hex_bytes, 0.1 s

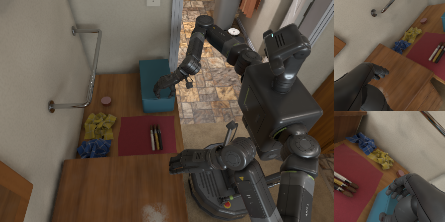R 17 854 738, -7 100 -1, -99 -7 -9, 39, tips 15 20 124, 21 74 125, 4 74 125, -13 75 121, -27 77 110. L 104 704 294, 0 100 0, 97 0 -25, 96, tips 15 12 123, 21 -106 124, 4 -106 125, -13 -107 122, -28 -104 102. Base. Camera 1021, 3 80 60, 100 -3 0

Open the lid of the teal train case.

71780F7CF7B88087EF968800800800800800800800800800800800800800800800800800800800800800000800800800800800800800800800800800800800800800800800800
